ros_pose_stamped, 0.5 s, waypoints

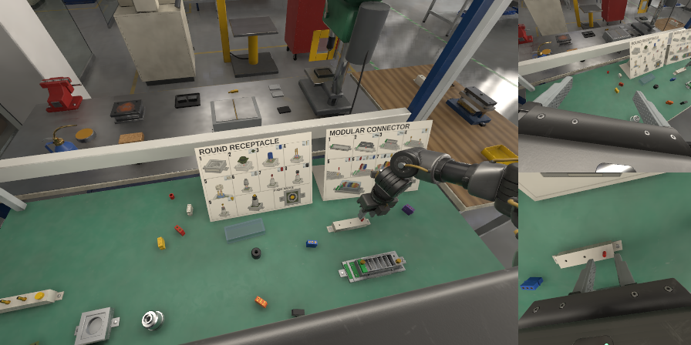R 436 -475 76, 0 0 -100, 0 -100 0, 34. L 307 508 474, 77 -41 -49, -53 -84 -13, 110. Base. Head -11 52. Camera 124 -14 830, 61 -12 -79, -19 -98 0
right_pose: {position: {x: 0.4364, y: -0.4746, z: 0.0761}, orientation: {x: -1.000, y: 0.001, z: 0.000, w: 0.000}}
right_gripper: {position: 0.0344}
left_pose: {position: {x: 0.3066, y: 0.5076, z: 0.4742}, orientation: {x: 0.820, y: -0.272, z: 0.496, w: 0.086}}
left_gripper: {position: 0.1100}
base: {forward: 0.0000, left: 0.0000, turn_left: 0.000}
head: {pan: -0.191, tilt: 0.907}

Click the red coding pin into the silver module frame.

right_pose: {position: {x: 0.4368, y: -0.4744, z: 0.0426}, orientation: {x: -1.000, y: 0.001, z: 0.000, w: 0.000}}
right_gripper: {position: 0.0204}
left_pose: {position: {x: 0.3068, y: 0.5076, z: 0.4741}, orientation: {x: 0.820, y: -0.272, z: 0.496, w: 0.086}}
base: {forward: 0.0001, left: 0.0000, turn_left: 0.000}
